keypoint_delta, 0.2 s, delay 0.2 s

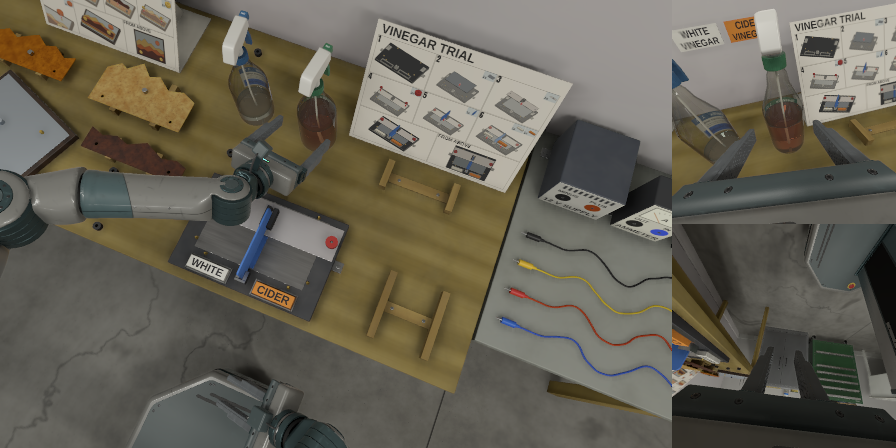R -210 933 -80, -72 64 29, -37 0 -93, 38. L -75 858 447, 42 50 75, 87 0 -49, 106. Base. Camera 974, 0 96 28, 100 0 0

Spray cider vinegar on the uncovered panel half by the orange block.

R500500500500500500500500500 L528522530493500511487500499
